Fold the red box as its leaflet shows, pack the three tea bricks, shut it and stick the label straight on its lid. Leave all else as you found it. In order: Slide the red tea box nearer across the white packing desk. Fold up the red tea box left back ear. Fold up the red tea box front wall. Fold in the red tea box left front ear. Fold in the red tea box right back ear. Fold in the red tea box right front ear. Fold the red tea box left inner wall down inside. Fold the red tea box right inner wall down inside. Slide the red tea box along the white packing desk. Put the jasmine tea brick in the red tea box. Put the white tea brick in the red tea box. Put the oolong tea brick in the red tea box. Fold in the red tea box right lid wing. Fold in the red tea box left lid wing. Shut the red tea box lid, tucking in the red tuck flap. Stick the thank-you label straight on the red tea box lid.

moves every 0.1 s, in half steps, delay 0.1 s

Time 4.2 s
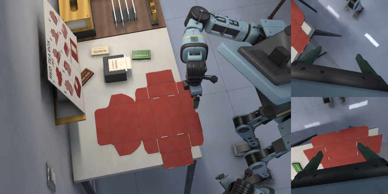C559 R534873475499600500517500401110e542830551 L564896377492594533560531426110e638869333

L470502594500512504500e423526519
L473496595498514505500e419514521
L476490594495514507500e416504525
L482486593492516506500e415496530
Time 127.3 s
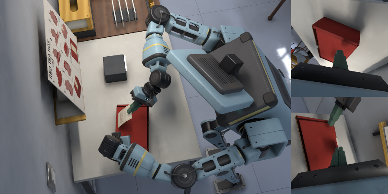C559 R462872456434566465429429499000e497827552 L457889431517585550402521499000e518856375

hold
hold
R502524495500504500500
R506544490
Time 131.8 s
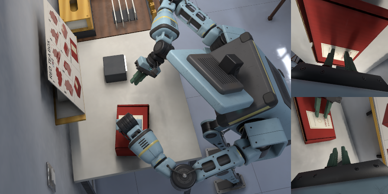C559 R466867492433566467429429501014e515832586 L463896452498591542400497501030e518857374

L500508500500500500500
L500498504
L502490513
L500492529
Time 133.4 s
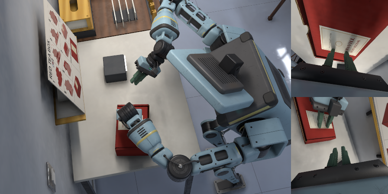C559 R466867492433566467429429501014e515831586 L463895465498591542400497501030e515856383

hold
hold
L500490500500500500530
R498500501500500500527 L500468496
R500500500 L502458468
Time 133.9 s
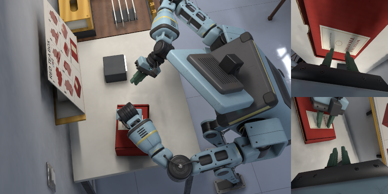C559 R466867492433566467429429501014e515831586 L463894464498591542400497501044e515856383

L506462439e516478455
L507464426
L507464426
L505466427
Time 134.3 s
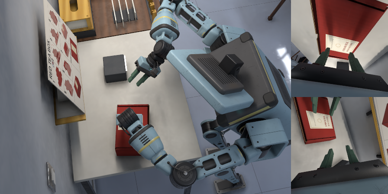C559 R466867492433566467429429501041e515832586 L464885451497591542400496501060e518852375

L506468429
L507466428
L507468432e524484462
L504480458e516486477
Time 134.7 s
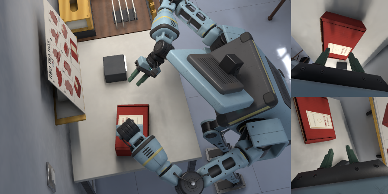C559 R466867492433566467429429501041e515832586 L465878435497591542400497501060e523850365

hold
hold
hold
hold
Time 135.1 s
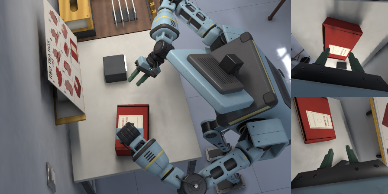C559 R466867492433566467429429501041e515832586 L466876432498591542400497501060e525849362

hold
hold
hold
hold
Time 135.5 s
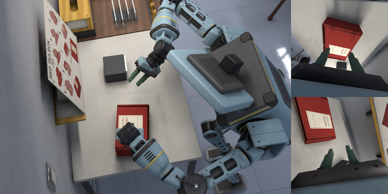C559 R466867492433566467429429501041e515832586 L466876432498591542400497501060e525849362

hold
hold
hold
hold
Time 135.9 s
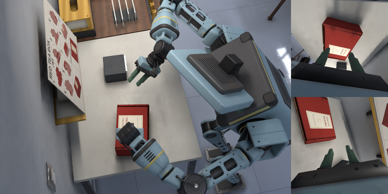C559 R466867492433566467429429501041e515832586 L466876432498591542400497501060e525849362

done
